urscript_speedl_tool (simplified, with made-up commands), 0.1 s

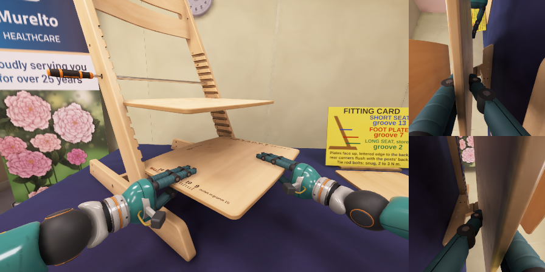R 185 213 474, -55 -2 83, 3 -100 -1, 2, tips 0 5 151, 12 24 158, -12 25 158. L -50 217 378, 69 4 72, -5 100 0, 3, tips 0 -9 149, 12 -30 158, -12 -28 158. Base. Head -11 14. Camera 350, 0 25 97, 100 0 0

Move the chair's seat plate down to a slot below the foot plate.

right: speedl(in_tool([0.020, -0.008, 0.086, 0.00, 0.00, 0.00]), a=5)
right: rq_move(255)
right: set_thumb([0.000, 0.000, 0.000])
right: set_index([0.000, 0.000, 0.000])
right: set_middle([0.000, 0.000, 0.000])
left: speedl(in_tool([-0.090, 0.006, -0.007, 0.00, 0.00, 0.00]), a=5)
left: rq_move(255)
left: set_thumb([0.000, 0.000, 0.000])
left: set_index([0.000, 0.000, 0.000])
left: set_middle([0.000, 0.000, 0.000])
set_base([0.000, 0.000, 0.00])
set_head([0.00, 0.00])
